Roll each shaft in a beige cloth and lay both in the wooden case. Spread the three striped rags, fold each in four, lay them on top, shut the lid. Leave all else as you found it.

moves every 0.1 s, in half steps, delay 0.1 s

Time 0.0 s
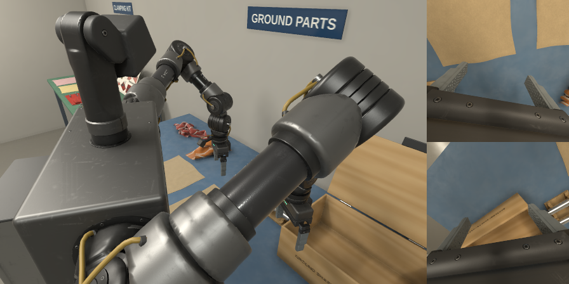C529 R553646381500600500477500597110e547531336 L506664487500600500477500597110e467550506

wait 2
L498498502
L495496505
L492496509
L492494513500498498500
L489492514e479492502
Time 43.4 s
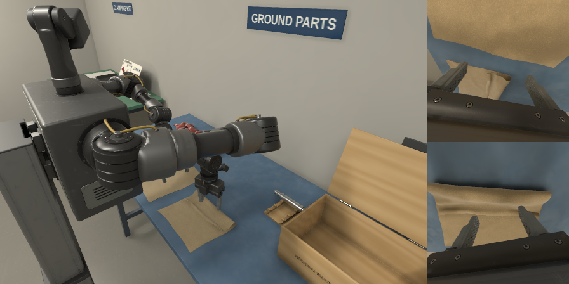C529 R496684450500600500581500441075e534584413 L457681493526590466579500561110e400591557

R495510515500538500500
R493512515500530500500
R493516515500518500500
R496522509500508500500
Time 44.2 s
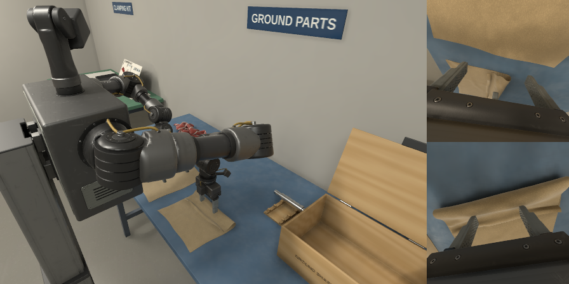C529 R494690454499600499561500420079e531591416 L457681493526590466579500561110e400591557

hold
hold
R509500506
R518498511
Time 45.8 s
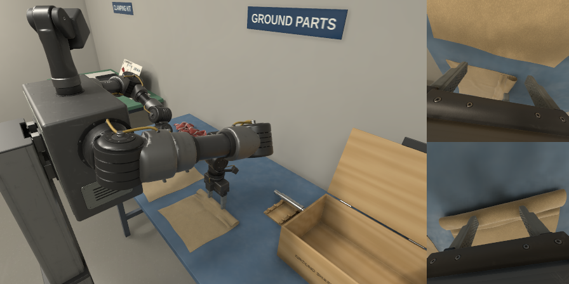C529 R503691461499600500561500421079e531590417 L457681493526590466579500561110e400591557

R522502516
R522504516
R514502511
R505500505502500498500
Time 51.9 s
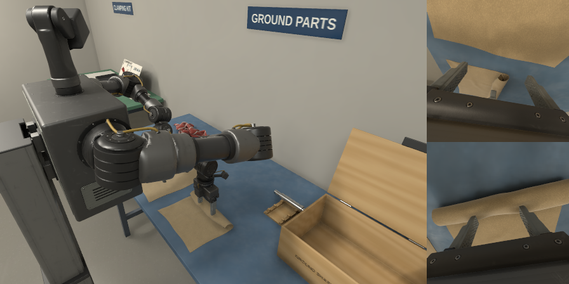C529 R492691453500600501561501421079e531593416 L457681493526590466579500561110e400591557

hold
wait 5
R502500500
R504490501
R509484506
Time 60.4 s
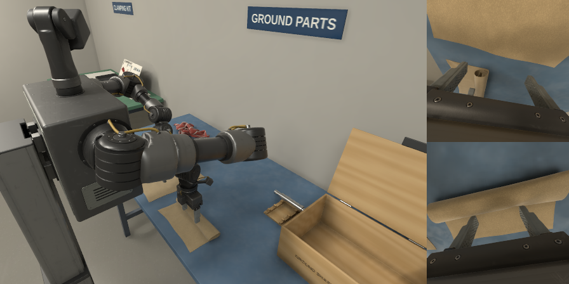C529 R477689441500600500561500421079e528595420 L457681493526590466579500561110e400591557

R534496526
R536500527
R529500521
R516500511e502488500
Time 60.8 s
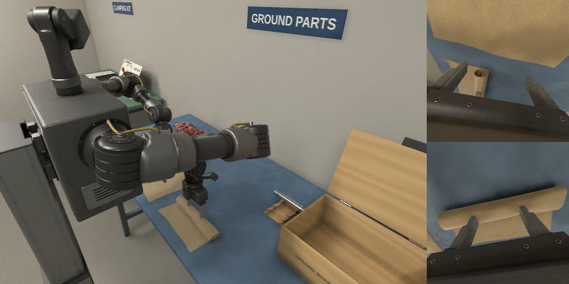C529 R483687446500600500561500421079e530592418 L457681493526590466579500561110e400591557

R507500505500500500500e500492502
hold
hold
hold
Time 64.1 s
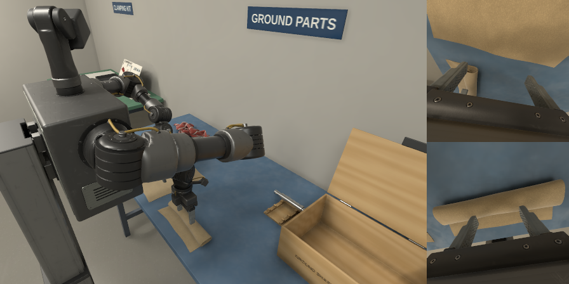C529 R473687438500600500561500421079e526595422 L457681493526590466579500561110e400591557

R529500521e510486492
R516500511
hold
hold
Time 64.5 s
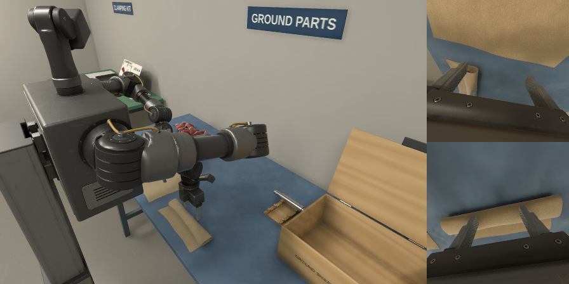C529 R479687443500600500561500421079e528593420 L457681493526590466579500561110e400591557

R500500500
hold
R502502500
R502506502
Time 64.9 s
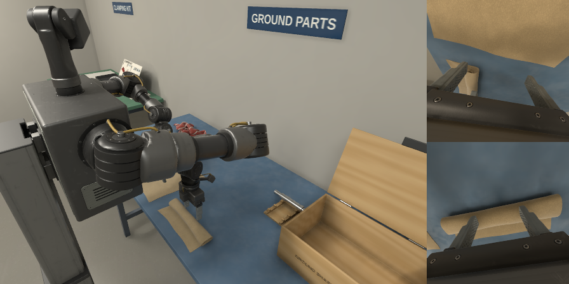C529 R479687443500600500561500421079e528593419 L457681493526590466579500561110e400591557

R504512503
R504514503
R504514503
R502512502
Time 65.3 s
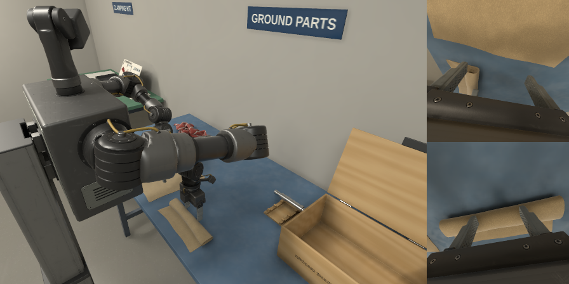C529 R479689443500600500561500421079e528594419 L457681493526590466579500561110e400591557

R498510498
R488504490
R479500482
R473498479
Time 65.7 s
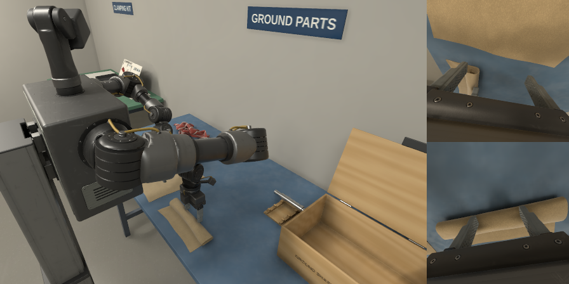C529 R479691443500600500561500421079e528596419 L457681493526590466579500561110e400591557

R471500479
R471504479
R473504479
R475506479
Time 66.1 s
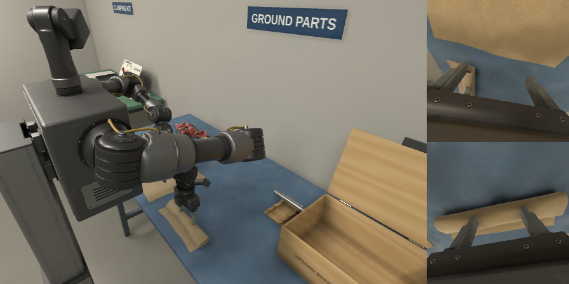C529 R474690439500600500561500421079e526597421 L457681493526590466579500561110e400591557

R473506479
R473506479
R473508479e483510517
R475512481e482506519
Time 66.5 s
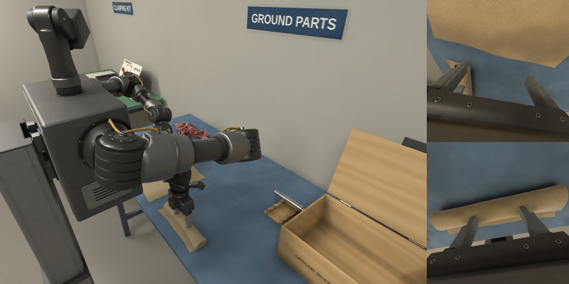C529 R468690435500600500561500421079e523599423 L457681493526590466579500561110e400591557

R478512484e483506517
R488512490e490508508
hold
hold
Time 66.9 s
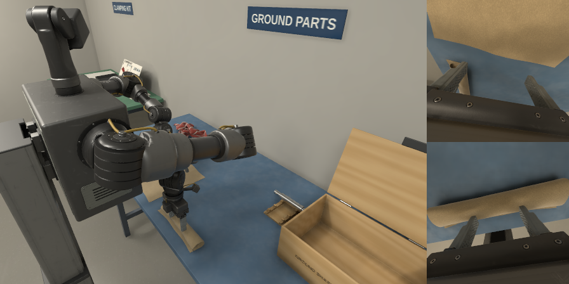C529 R464691432500600500561500421079e520599427 L456681493526590466579500561110e400591557

R504510501
hold
R504502501
R502490500
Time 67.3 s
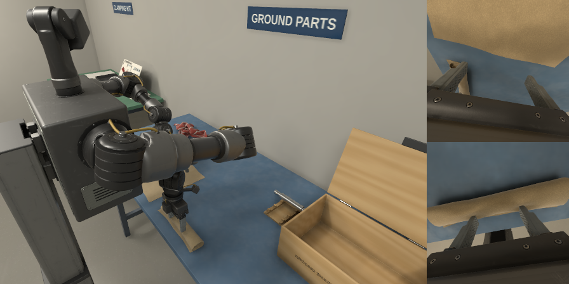C529 R464691432500600500561501421079e520599427 L457681493526590466579500561110e400591557

R506482503
R509478508
R520484514
R531492522
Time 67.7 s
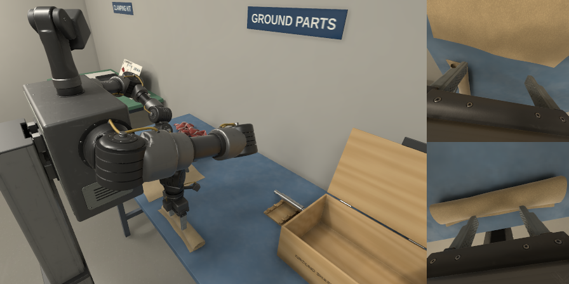C529 R465688433500600500561500421079e521596428 L457681493526590466579500561110e400591557

R536498527
R532500526
R522500516
R509500508
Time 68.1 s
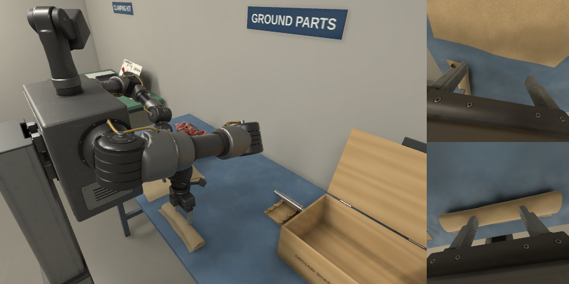C529 R471687437500600500561500421079e525594424 L457681493526590466579500561110e400591557

hold
R500500500
hold
R502502500
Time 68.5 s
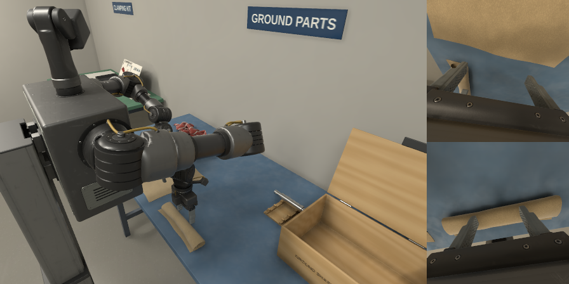C529 R472687438500600500561500421079e525593423 L457681493526590466579500561110e400591557

R504512503
R506520503
R504520501
R500514498
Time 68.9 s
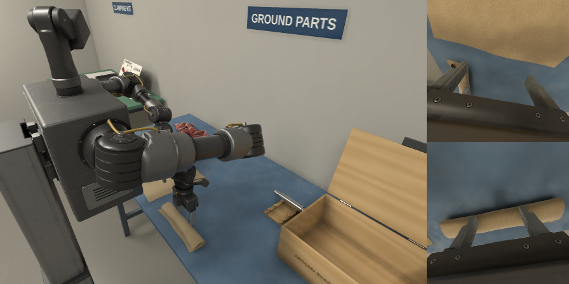C529 R473690439500600500561500421079e526595423 L457681493526590466579500561110e400591557

R491506492
R480500486
R475498481
R473500481
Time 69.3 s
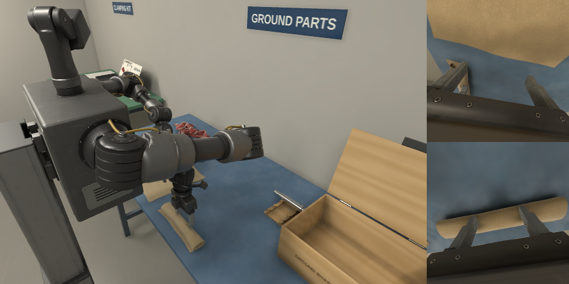C529 R471691437500600500561500421079e525597423 L457681493526590466579500561110e400591557

R473502481
R473504479
R475504479
R475506481
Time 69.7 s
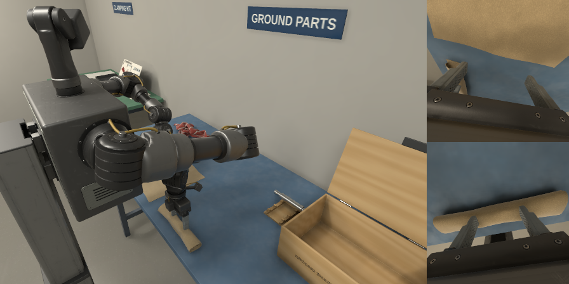C529 R466690433500600500561500421079e522598426 L457681493526590466579500561110e400591557

R475506481
R473508479e476512520
R475510481e476506522
R477512482e476504522
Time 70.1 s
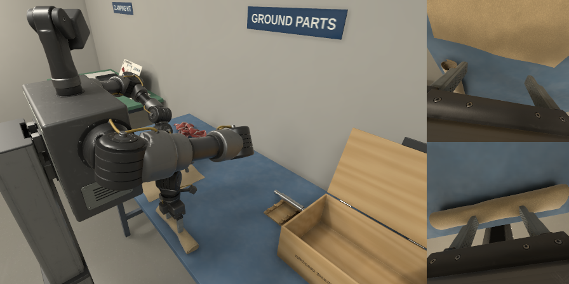C529 R461690429500600500561500421079e518600429 L457681493526590466579500561110e400591557

R486512489
hold
hold
hold
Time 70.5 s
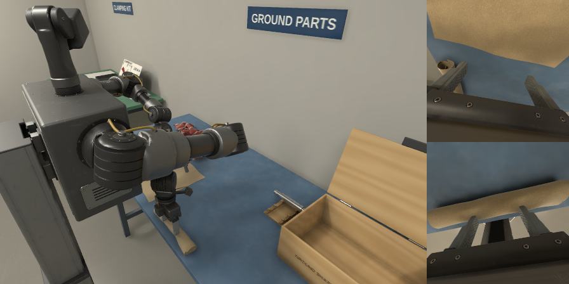C529 R458690427501600500561500421079e515599433 L456681493526590466579500561110e400591557

R504500503
R504488503
R504478503500494502500
R506474503500488500500
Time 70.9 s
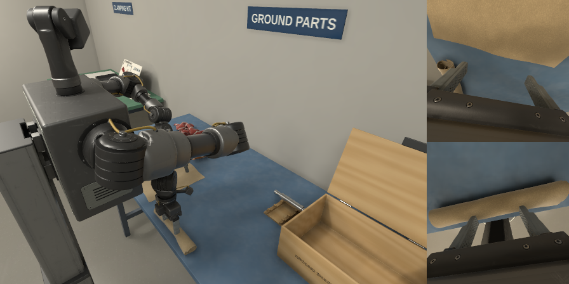C529 R459689428500600500561500421079e515598433 L457681493526590466579500561110e400591557

R506480503500476500500
R507486507500466500500
R509490508500460500500
R511492508500460500497
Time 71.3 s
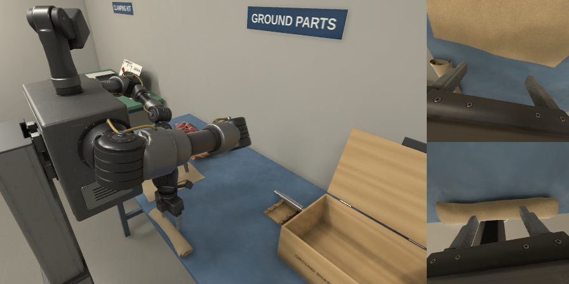C529 R460685429500600500574500433079e516594433 L457681493526590466579500561110e400591557

R511494508500460500500
R511494508500460500500
R507496505500460500500
R506498503500462500500
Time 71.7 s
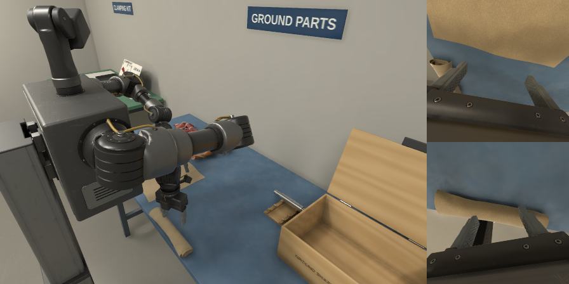C529 R462684430500600500590500456076e518592432 L457681493526590466579500561110e400591557

R504500503500462500500
R502500502500460500497
R502500500500460500500e500494502
R500500500500460500500
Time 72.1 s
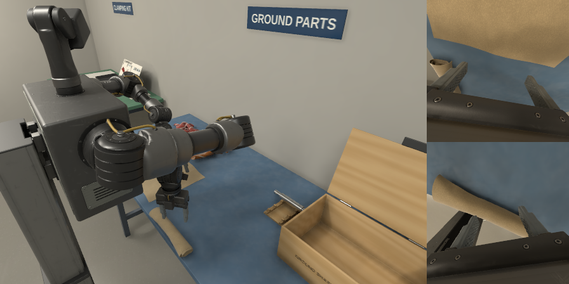C529 R463684431500600500598500482074e519592431 L457681493526590466579500561110e400591557

R500500500500460500500
R500502500500460500500
R502502500500460500500
R502502500500460500500
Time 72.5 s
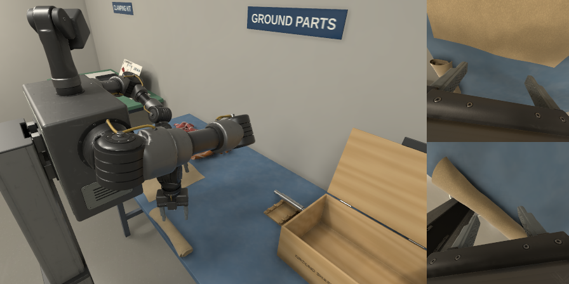C529 R463684431500600500600500510073e519591432 L457681493526590466579500561110e400591557

R500502500500462500500
R500502500500460500497
R500502500500460500497
R500502500500460500500
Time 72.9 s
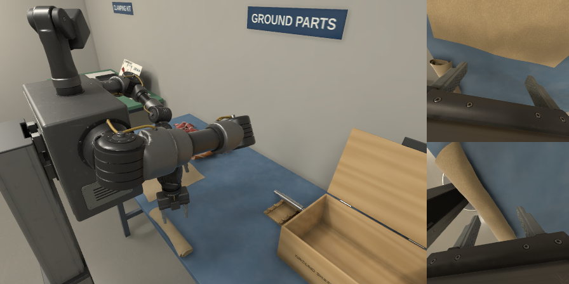C529 R463684431500600500593500537070e519592431 L457681493526590466579500561110e400591557

R500502500500462500500
R500502500500464500500
R500500500500476500500
hold
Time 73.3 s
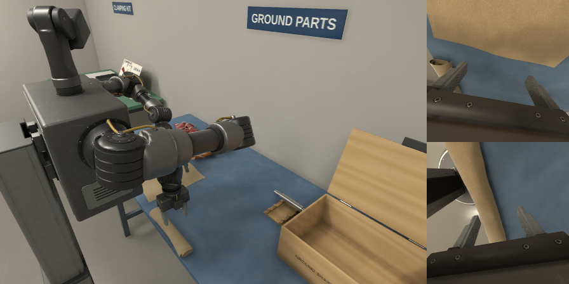C529 R463685431500600500581500559070e519592431 L457681493526590466579500561110e400591557

hold
hold
R493506493
R486512487500500500503
R478518484
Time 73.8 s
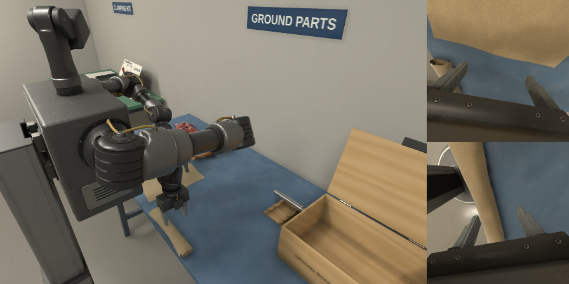C529 R463685431500600500579500561070e519593431 L457681493526590466579500561110e400591557

R480518486
R484522487e487524506
R491526492e494524499
R497530495e497526493
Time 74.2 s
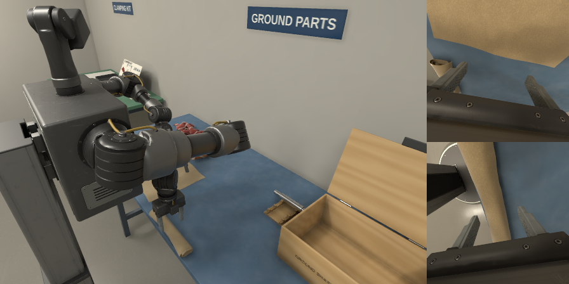C529 R459688428500600500579500561073e515598433 L457681493526590466579500561110e400591557

R500532498500500500497e502526488
R500530500
R500528500
R500518500
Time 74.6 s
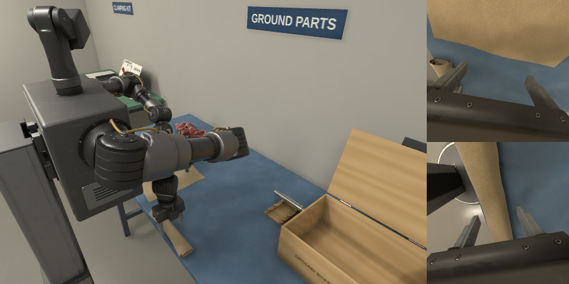C529 R459695427500600500579500561070e515603431 L457681493526590466579500561110e400591557

hold
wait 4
R500500500500500500486
hold
hold
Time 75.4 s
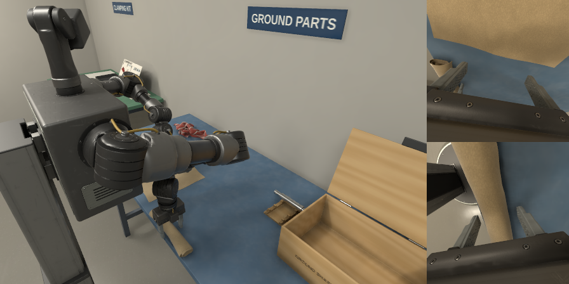C529 R459697427500600500579500561070e515605430 L457681493526590466579500561110e400591557

hold
hold
hold
R500500500500500500486
hold
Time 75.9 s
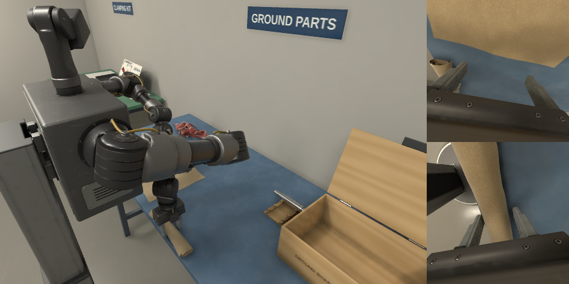C529 R459697427500600500579500561056e515605430 L457681493526590466579500561110e400591557

hold
hold
R500498498500500500490
R500498498500500500490
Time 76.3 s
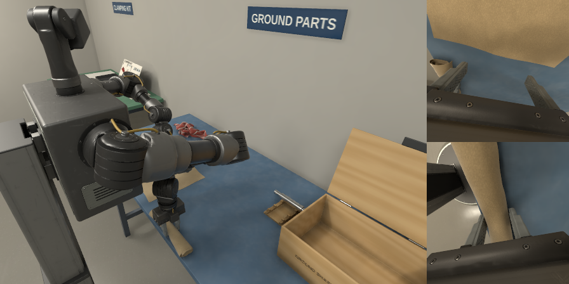C529 R459697427500600500579500561035e515605430 L457681493526590466579500561110e400591557

R500500500500500500494
hold
hold
hold
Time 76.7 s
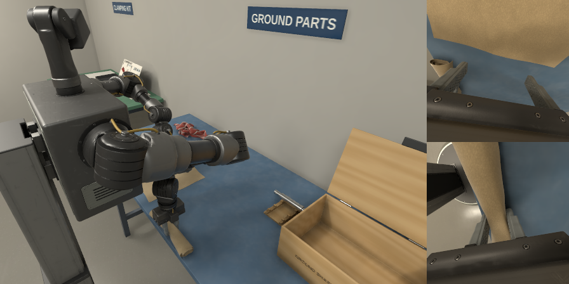C529 R459697427500600500579500561032e515605430 L457681493526590466579500561110e400591557

R500500500500500500490
hold
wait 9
R502486502
R506470503
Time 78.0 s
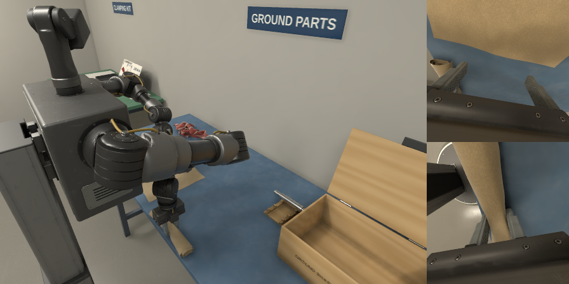C529 R459697427500600500579500561032e515605430 L457681493526590466579500561110e400591557

R505458505
R506450503
R509448504
R517448505
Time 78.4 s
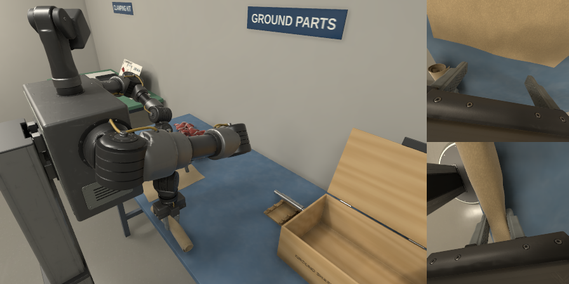C529 R460689428500600500579500561032e516599432 L457681493526590466579500561110e400591557

R527448507
R535444506
R544442506
R544444506
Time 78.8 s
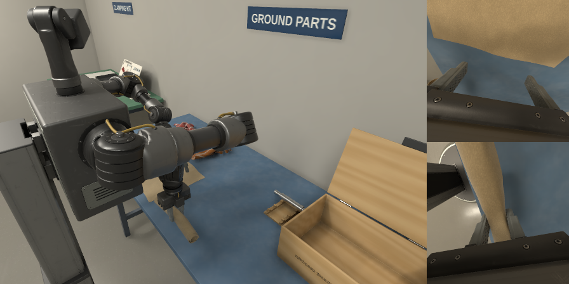C529 R466679430500600500579500561032e520589430 L457681493526590466579500561110e400591557

R538452505
R528462505
R516476503
Re502480498
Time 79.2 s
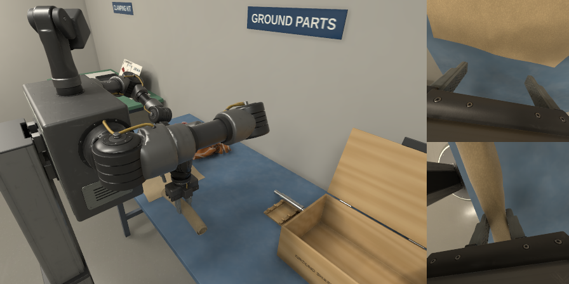C529 R473671431500600500579500561032e527578424 L457681493526590466579500561110e400591557

hold
hold
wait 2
B500500501
B501500504
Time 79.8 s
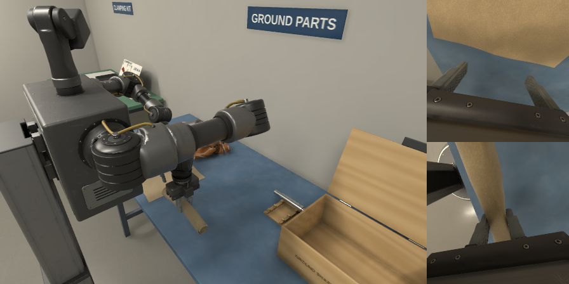C529 R473671431500600500579500561032e527576424 L457681493526590466579500561110e400591557

B502500507
B502500510
B502500512
B502500514
